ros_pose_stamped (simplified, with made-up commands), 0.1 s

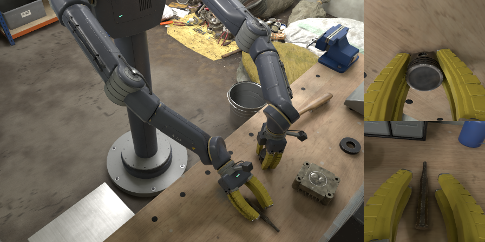R 928 -2 903, 93 15 -34, 16 -99 0, 40. L 780 145 888, 0 0 -100, 91 -41 0, 39. Camera 1182 -435 1824, -57 34 -75, 51 86 0
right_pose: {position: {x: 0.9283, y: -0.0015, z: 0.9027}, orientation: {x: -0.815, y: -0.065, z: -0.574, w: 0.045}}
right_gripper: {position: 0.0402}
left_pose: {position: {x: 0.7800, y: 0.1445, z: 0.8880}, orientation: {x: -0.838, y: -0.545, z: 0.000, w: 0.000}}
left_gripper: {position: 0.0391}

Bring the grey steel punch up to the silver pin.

right_pose: {position: {x: 0.9281, y: -0.0016, z: 0.8998}, orientation: {x: -0.817, y: -0.064, z: -0.570, w: 0.047}}
right_gripper: {position: 0.0303}
left_pose: {position: {x: 0.7803, y: 0.1447, z: 0.8871}, orientation: {x: -0.838, y: -0.545, z: -0.001, w: -0.001}}
left_gripper: {position: 0.0296}
